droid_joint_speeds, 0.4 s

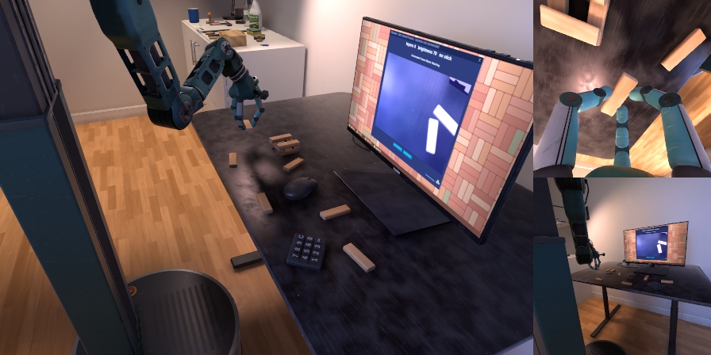R joints -45 13 103 -30 -89 -135, 403 247 817, -1 0 -100, -99 11 1, 28, tips 0 -26 153, 18 10 151, -17 10 151. Torso joints 655. Base. Camera 82 -748 1282, 31 78 -55, 93 -37 0

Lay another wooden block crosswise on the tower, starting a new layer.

[0.67, 0.00, 0.06, 0.52, 0.30, -0.84, 0.91, 0.000, 0.001, -0.003, 0.003, -0.005, -0.002, -0.002, -0.002, 0.001, 0.000, 0.000, 0.000, 0.000]
